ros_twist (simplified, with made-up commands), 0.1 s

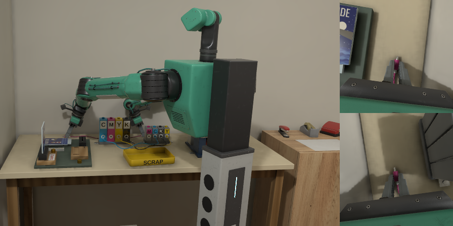R 663 -51 15, -15 -39 -91, -94 35 0, 10. L 813 358 15, 15 39 -91, 93 -38 0, 10. Base. Camera -1183 1019 637, 81 -55 -22, -55 -83 6

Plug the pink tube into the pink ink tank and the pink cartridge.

right_twist: {linear: {x: 0.000, y: -0.003, z: 0.043}, angular: {x: 0.00, y: 0.00, z: 0.00}}
right_gripper: {position: 0.000}
left_twist: {linear: {x: -0.002, y: -0.002, z: 0.045}, angular: {x: 0.00, y: 0.00, z: 0.00}}
left_gripper: {position: 0.000}
cmd_vel: {linear: {x: 0.000, y: 0.000}, angular: {z: 0.00}}
